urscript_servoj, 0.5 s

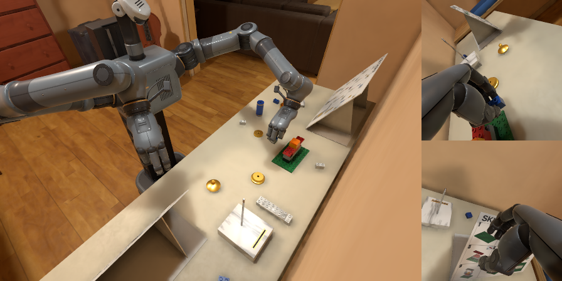R joints 116 90 -87 111 -94 86 -113, 514 -224 1066, 1 0 -100, 91 -40 1, 44, tips 17 17 123, 26 77 124, 6 77 125, -13 40 66. L joints 88 75 -89 88 140 -62 -68, 592 237 870, 0 -3 -100, -10 99 -3, 9, tips 17 -34 123, 25 -60 125, 6 -60 124, -14 -42 57. Torso joints 518. Base. Camera 903 -375 1512, -54 46 -70, 69 72 -6
servoj([2.0206, 1.5786, -1.5268, 1.9397, -1.6411, 1.4968, -1.9679]) # right
rq_move(138) # right
set_thumb([0.017, 0.017, 0.123]) # right
set_index([0.026, 0.077, 0.124]) # right
set_middle([0.006, 0.077, 0.125]) # right
set_ring([-0.013, 0.040, 0.066]) # right
servoj([1.5418, 1.3149, -1.5591, 1.5357, 2.4497, -1.0788, -1.1805]) # left
rq_move(231) # left
set_thumb([0.017, -0.034, 0.123]) # left
set_index([0.025, -0.060, 0.125]) # left
set_middle([0.006, -0.060, 0.124]) # left
set_ring([-0.014, -0.042, 0.057]) # left
set_torso([0.518])
set_base([0.000, 0.000, 0.0000])

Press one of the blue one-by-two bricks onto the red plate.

servoj([2.0216, 1.5788, -1.5261, 1.9407, -1.6400, 1.4984, -1.9672]) # right
set_thumb([0.017, 0.016, 0.123]) # right
set_index([0.027, 0.077, 0.124]) # right
set_middle([0.006, 0.078, 0.124]) # right
set_ring([-0.013, 0.041, 0.066]) # right
servoj([1.5221, 0.9853, -1.4797, 0.9955, 2.4566, -1.3260, -1.3575]) # left
rq_move(255) # left
set_thumb([0.022, -0.069, 0.106]) # left
set_index([0.023, -0.040, 0.116]) # left
set_middle([0.006, -0.042, 0.115]) # left
set_ring([-0.013, -0.042, 0.057]) # left
set_base([0.000, 0.000, -0.0004])
